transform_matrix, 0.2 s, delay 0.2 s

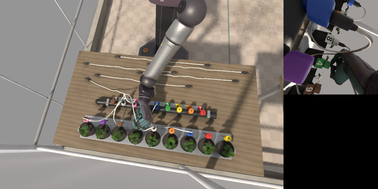R 781 -88 114, 75 -61 -26, 65 75 11, 0, tips 7 40 109, 19 52 110, 7 45 61, -10 43 55, -22 42 51. Base. Camera 865 16 909, -30 -11 -95, -15 99 -7
matrix: -0.132 0.653 0.746 0.781 0.253 0.749 -0.612 -0.088 -0.958 0.108 -0.264 0.114; gripper: 0.000; thumb: 0.007 0.040 0.109; index: 0.019 0.052 0.110; middle: 0.007 0.045 0.061; ring: -0.010 0.043 0.055; little: -0.022 0.042 0.051
base: 0.000 0.000 0.000

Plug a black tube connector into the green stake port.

matrix: -0.146 0.657 0.740 0.780 0.250 0.748 -0.615 -0.088 -0.957 0.095 -0.274 0.113; thumb: 0.016 0.035 0.106; index: 0.018 0.059 0.107; middle: 0.006 0.044 0.068; ring: -0.010 0.041 0.062; little: -0.021 0.040 0.056
